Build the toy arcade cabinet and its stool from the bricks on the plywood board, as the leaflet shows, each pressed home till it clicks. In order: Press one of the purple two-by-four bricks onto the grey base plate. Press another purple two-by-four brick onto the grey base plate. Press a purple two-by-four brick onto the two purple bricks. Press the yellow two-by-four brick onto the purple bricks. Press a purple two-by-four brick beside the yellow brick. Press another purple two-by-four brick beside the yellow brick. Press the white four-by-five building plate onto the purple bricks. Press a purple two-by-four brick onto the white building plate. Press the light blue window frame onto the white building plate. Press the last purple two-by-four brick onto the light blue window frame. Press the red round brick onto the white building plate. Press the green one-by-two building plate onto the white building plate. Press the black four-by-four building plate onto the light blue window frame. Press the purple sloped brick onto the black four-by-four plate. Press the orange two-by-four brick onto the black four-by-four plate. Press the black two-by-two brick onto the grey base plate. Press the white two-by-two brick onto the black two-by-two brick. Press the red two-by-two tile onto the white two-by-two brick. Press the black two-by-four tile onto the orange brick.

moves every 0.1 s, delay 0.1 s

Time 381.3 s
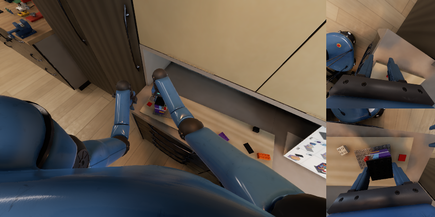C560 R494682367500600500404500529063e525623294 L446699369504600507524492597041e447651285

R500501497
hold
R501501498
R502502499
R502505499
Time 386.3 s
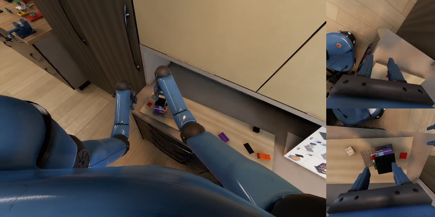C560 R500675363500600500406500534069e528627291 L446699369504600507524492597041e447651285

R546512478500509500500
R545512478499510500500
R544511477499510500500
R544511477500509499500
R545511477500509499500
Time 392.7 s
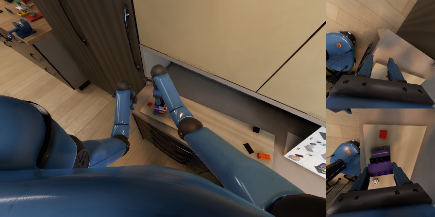C560 R492676367501600499528500596062e524622294 L446699368504600507524492597041e447651285

hold
hold
hold
hold
R500503500
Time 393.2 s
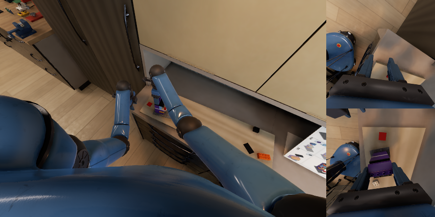C560 R491676368500600500529500596062e524621295 L446699369504600507524492597041e447651285

R500505499
R500504499
R500504500
R500504500
R500504500
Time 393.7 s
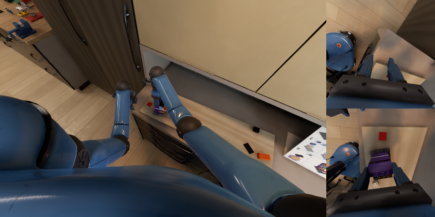C560 R491679368500600500529500596062e524621295 L446699369504600507524492597041e447651285

R501506499
R501509499499500500500
R502515497
R503521496498500499500
R503520496
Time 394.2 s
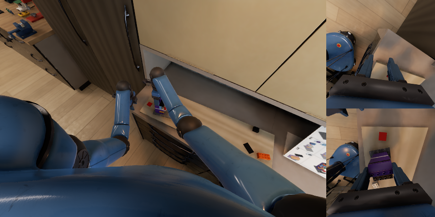C560 R491680369500600500529500596062e524621296 L446699369504600508524492597041e447651286

hold
hold
R502510498499500500500
R500501499500500500511
R500500500
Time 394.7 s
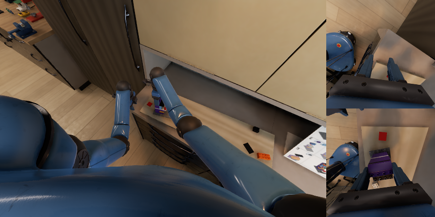C560 R491680368500600500529500596062e524621296 L446699369504600507524492597041e447651286

R500499500
hold
R501497499
R505488498500499500500
R513481495500497500500
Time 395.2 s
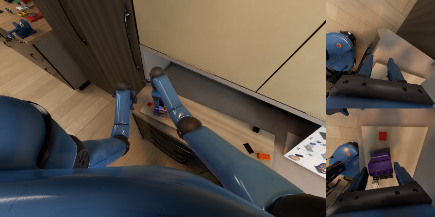C560 R492677367500600500528500596073e524622294 L446699369504600507524492597041e447651285

R529489489500492500500
R543501484500488500500
R550507482499486500500
R551508482499486500500
R550509482500486500500
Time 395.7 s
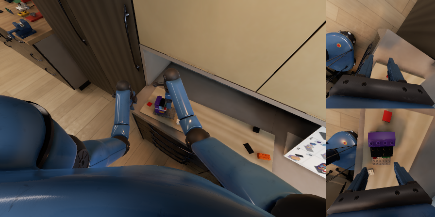C560 R511676360500600500510500600073e533633287 L446699369504600507524492597041e447651285

R549509481500487499500
R549508482500487499500
R549508482499486500500
R550509481499485500500
R550509481500485499500
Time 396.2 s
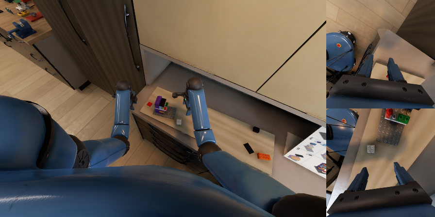C560 R541681349499600500480500598073e549645273 L446699369504600507524492597041e447651285

R549508480500485499500
R548508479500484499500
R547508478500484500500
R547509477500485500500
R547509476499486499500
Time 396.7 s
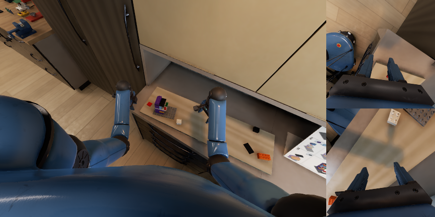C560 R568686337499600501453499588073e558650261 L446699369504600507524492597041e447651285

R546508475499486499500
R546508475500486499500
R545508474500486499500
R545508473500487500500
R545508472500487500500
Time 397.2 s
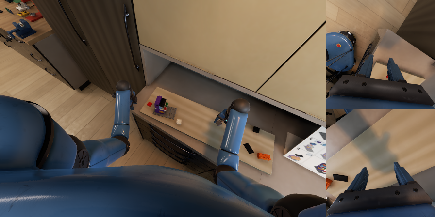C560 R593691323499600500431499573073e563652252 L446699369504600507524492597041e447651285

R544508472500487499500
R544509471499488499500
R544509470499488499500
R544508470500488499500
R543507470500488499500
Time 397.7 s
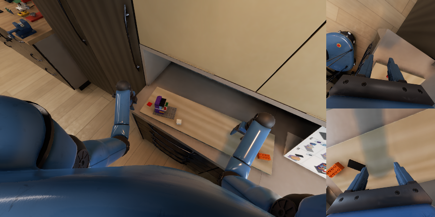C560 R617696307499600500416499555073e567653247 L446699369504600507524492597041e447651285

R543507470500487499500
R543508470500486500500
R542508470500486500500
R541508471500487499500
R539507473499488499500
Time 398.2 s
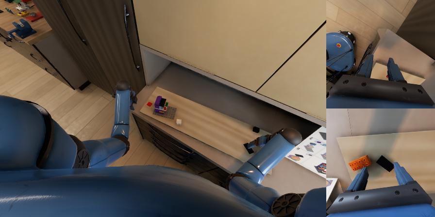C560 R638700291499600501406499534073e573652245 L446699369504600507524492597041e447651285

R531505478499490499500
R521503485500493499500
R510501493
R503500498
R500500500
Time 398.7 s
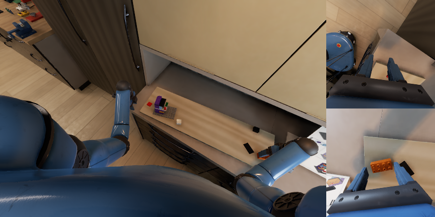C560 R650702283500600500402500521073e580650245 L446699369504600507524492597041e447651285

hold
hold
hold
R498506500500498500500
R497512501500496500500
R498515501
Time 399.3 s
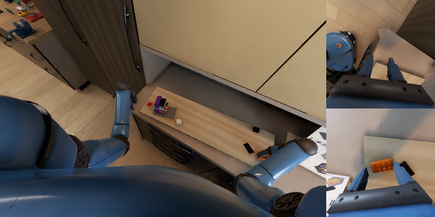C560 R650704283500600500402500520073e580650245 L446699369504600507524492597041e447651285

R500514501
R500509500
hold
hold
R500499500500500500478
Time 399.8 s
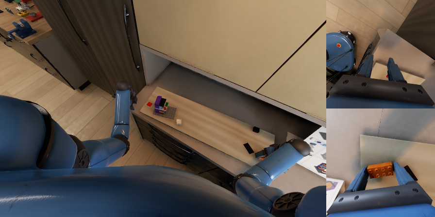C560 R650709283500600500402500518073e579651245 L446699369504600507524492597041e447651285

hold
hold
hold
hold
hold
R497486502500499500500
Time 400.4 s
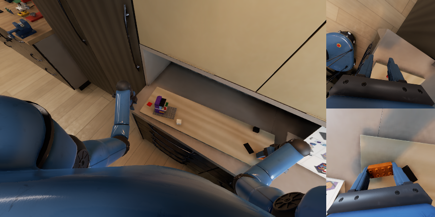C560 R650708283500600500402500518062e580651245 L446699369504600507524492597041e447651285

R491474506500497500500
R477476517500493500500
R463484527500489500500
R457489531500488500500
R456490532500487501500
